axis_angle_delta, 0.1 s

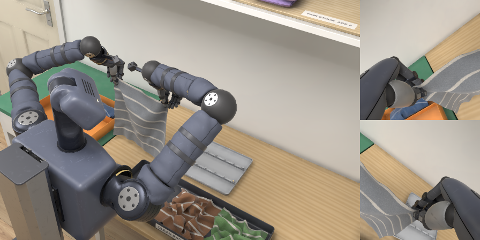R 496 23 310, 0 0 -100, 100 7 0, 0, tips 15 45 123, 22 53 126, 2 47 124, -12 47 121, -28 49 109. L 481 262 309, 0 0 -100, -100 -6 0, 0, tips 16 -48 124, 22 -56 127, 4 -48 124, -12 -47 122, -28 -49 109. Camera -437 -707 1183, 64 45 -62, 61 -79 5

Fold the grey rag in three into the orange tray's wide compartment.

right position: 0.0 0.0 0.0; thumb: 0.5 2.9 -1.6; index: -0.3 -2.2 -1.0; middle: 0.2 -0.7 -0.4; ring: 0.0 0.0 0.0; little: 0.0 0.0 0.0
left position: 0.0 0.0 0.0; rotation: -0.29 -0.05 0.95 0.1; gripper: 0.0; thumb: 0.3 -2.9 -1.6; index: -0.3 2.5 -1.1; middle: 0.1 0.7 -0.4; ring: 0.0 0.0 0.0; little: 0.0 0.0 0.0
